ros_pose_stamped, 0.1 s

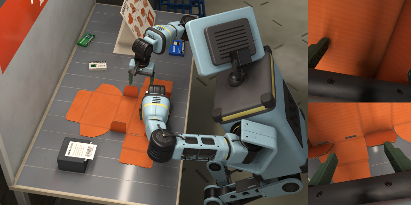R 564 -123 905, 0 0 -100, 100 -3 0, 86. L 473 9 815, 2 -19 -98, -100 0 -2, 109. Base. Camera 338 1303 2213, 8 -71 -70, -98 -17 6
right_pose: {position: {x: 0.5637, y: -0.1227, z: 0.9049}, orientation: {x: 0.716, y: 0.698, z: -0.002, w: 0.002}}
right_gripper: {position: 0.0864}
left_pose: {position: {x: 0.4729, y: 0.0088, z: 0.8149}, orientation: {x: 0.705, y: -0.703, z: 0.075, w: 0.059}}
left_gripper: {position: 0.1091}
base: {forward: 0.0000, left: 0.0000, turn_left: 0.000}

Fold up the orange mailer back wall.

right_pose: {position: {x: 0.6051, y: -0.1239, z: 0.8834}, orientation: {x: 0.715, y: 0.699, z: 0.000, w: 0.005}}
left_pose: {position: {x: 0.4736, y: 0.0088, z: 0.8002}, orientation: {x: 0.705, y: -0.703, z: 0.056, w: 0.078}}
left_gripper: {position: 0.1096}
base: {forward: 0.0001, left: 0.0000, turn_left: 0.000}
